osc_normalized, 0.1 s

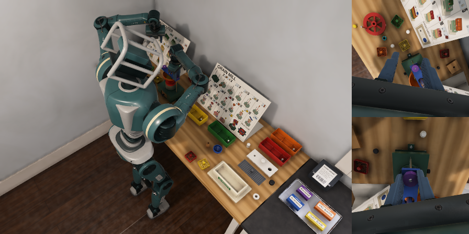R 427 161 202, 1 0 -100, -96 -27 -1, 26. L 428 355 363, 19 24 -95, 78 -62 0, 43. Base. Camera -333 -783 1371, 38 47 -79, 78 -63 0

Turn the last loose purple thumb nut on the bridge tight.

[0.001, 0.004, 0.000, -0.005, 0.003, -0.008, 0.35, 0.000, 0.000, 0.000, 0.000, 0.000, 0.000, 0.21, 0.000, 0.000, 0.000]
